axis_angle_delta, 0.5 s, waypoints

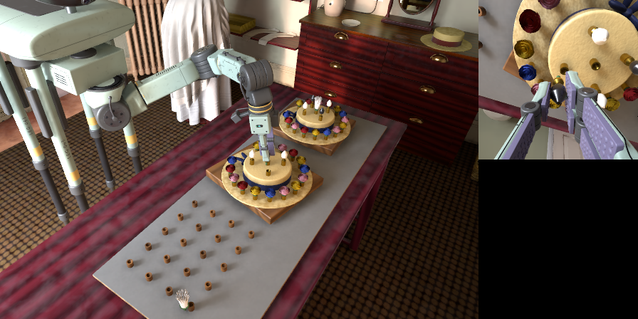R 751 129 992, 15 6 -99, -39 92 0, 17. Base. Camera 1152 -604 1639, -44 64 -63, 82 57 1

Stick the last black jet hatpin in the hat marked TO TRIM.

position: 0.3 1.2 -0.4; rotation: 0.81 -0.51 0.28 0.3; gripper: 1.2
base: 0.0 0.0 0.0
